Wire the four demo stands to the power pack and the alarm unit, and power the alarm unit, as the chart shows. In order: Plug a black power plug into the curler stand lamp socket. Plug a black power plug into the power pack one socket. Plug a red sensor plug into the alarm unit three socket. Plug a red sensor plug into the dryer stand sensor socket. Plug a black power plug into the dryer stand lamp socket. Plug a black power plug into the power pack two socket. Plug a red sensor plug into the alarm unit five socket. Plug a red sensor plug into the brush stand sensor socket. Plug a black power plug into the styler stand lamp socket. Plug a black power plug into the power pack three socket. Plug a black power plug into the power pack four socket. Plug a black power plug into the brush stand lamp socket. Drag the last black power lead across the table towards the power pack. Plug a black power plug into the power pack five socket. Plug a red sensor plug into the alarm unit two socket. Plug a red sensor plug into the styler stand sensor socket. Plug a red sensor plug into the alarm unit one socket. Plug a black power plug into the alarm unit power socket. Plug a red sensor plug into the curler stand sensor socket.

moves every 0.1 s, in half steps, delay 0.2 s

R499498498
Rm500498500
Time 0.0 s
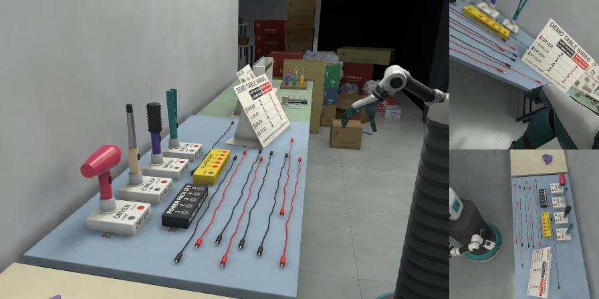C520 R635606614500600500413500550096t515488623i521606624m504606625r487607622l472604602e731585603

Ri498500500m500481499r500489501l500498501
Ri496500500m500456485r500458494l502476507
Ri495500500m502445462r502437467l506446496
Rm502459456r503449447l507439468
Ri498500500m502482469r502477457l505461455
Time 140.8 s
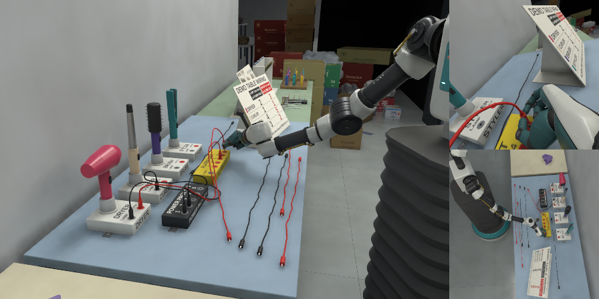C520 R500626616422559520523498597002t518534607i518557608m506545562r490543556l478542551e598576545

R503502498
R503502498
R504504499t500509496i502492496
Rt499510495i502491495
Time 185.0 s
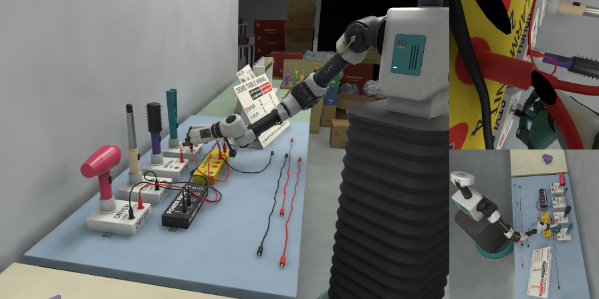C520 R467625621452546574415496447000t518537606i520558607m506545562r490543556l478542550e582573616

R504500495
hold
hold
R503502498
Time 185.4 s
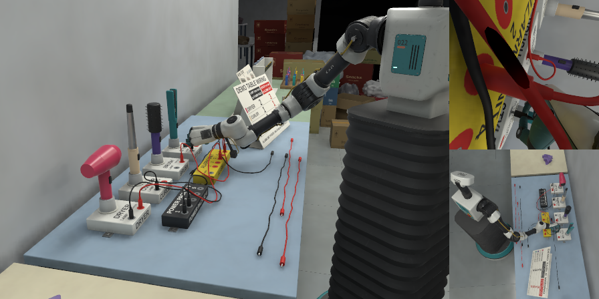C520 R467625620452546574415496447000t518536606i519558608m506545562r490543556l478542550e582573615

R503504498t504517489i503482487
R503508500t504518489
R503512500
hold
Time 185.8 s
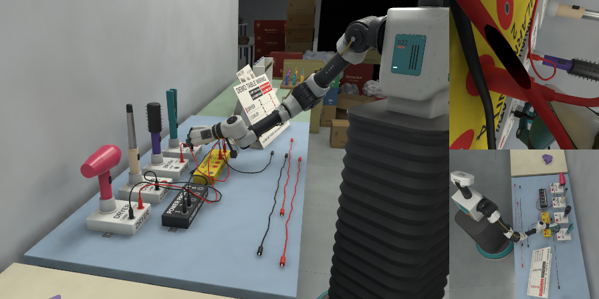C520 R467626620452546574415496447000t518536606i519558608m506545562r490543556l478542550e582574615

R503508498502500499500
hold
hold
R502510499t505520487i505480485
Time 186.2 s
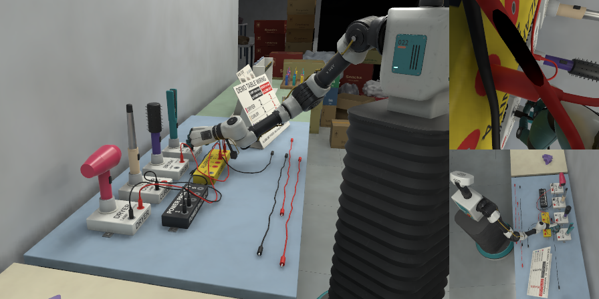C520 R467626620452546575415496447000t518536606i518558607m506545562r490543556l478542550e582574614

R502516499t505522486i505479484
R503520498t505522485i505479483
R503522498
R503520498t504522485i505479485
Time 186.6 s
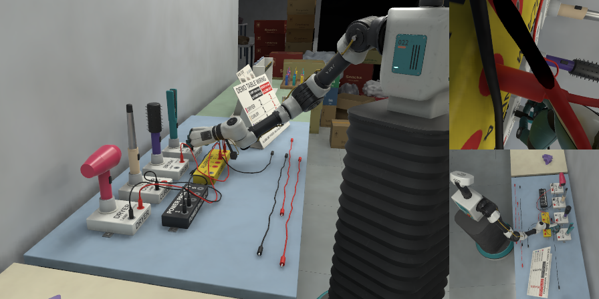C520 R467627620451545575415496447000t517537606i518558607m506545562r490543556l478542550e582574614

hold
hold
hold
hold
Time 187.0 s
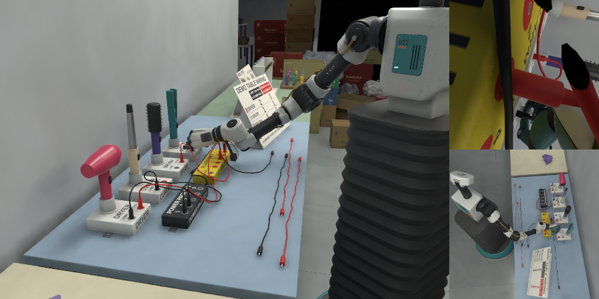C520 R467628620451545575415496447000t516537605i518558608m506545562r490543556l478542550e582575613

R502502499
R502498499t504517489i504483488
R502496499t501506497i501493497
R503496498t500499500i500501500
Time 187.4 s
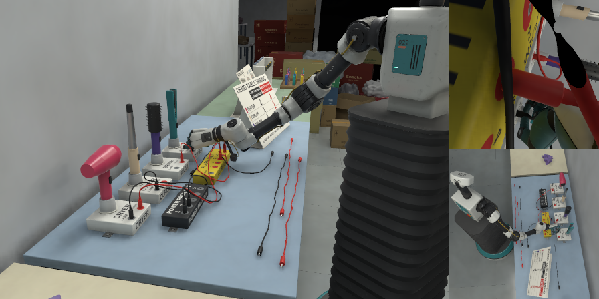C520 R467628620452546575415496447000t516537605i518558608m506545562r490543556l478542550e582575613

R504496495t500496500i500503500
R505496494t500495501i500505500
R508492487t501493502i499506500m500499505r500498504l500500503
R511484482498500501500t501496501i499504500m500499506r500499504l500498503
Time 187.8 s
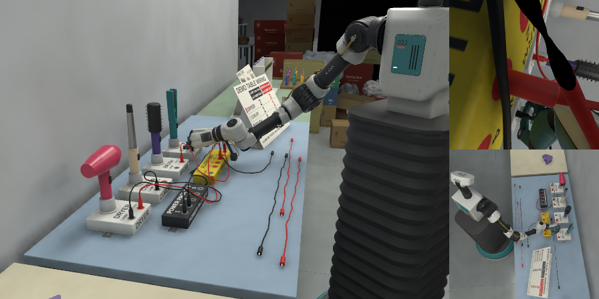C520 R467628620452546575415497447002t516536606i518560608m506545562r490543556l478542550e582575614

R516476475496500498500m500500506r500498507l501498504
R520470470491500494500m500500506l501498505
R522464466486500491500t501500500i500499500m500499505r500500504
R521458464480502487500m500499504r500500502l500500503
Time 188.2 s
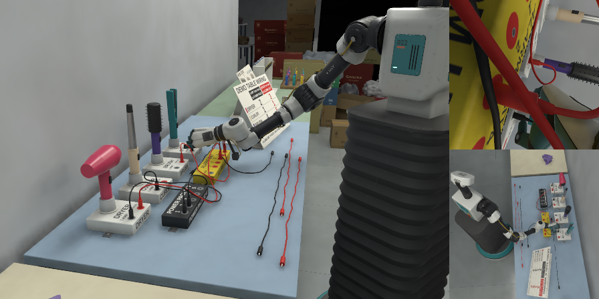C520 R469626617452547574415496447010t517530607i517565608m506544568r490541560l478541554e584574615

R519450463478502484500r500500502
R513444465478502484500t500496500i500503500l500500501
R497442477478502484500m500500501
R486446488478504484500r500500501
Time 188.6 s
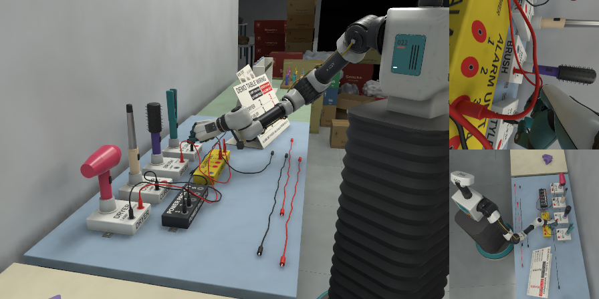C520 R474617608458562566414496448009t517530607i517564608m507543573r490541565l478540558e583564625

R486462495484504489500l501499501
hold
hold
hold
